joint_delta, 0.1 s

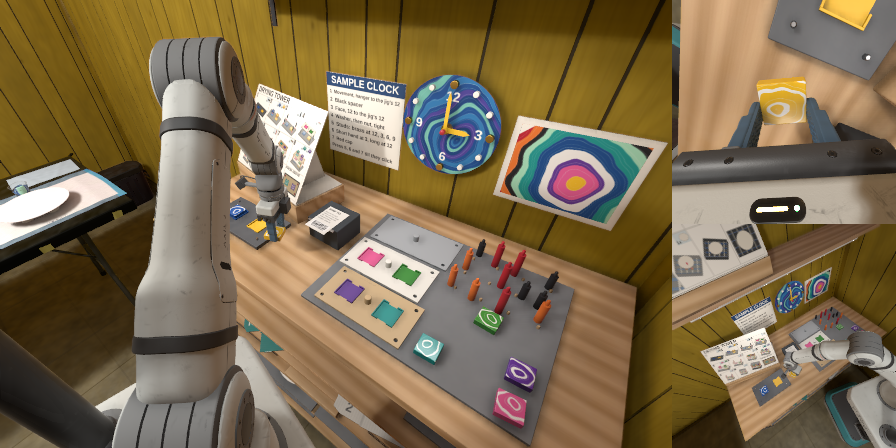R joints -54 43 95 3 42 103, 391 467 77, -4 1 -100, 77 63 -2, 48. Torso joints 557. Camera 114 -206 660, 46 63 -63, 79 -61 -4

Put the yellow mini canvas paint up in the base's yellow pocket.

R474543417505531618495
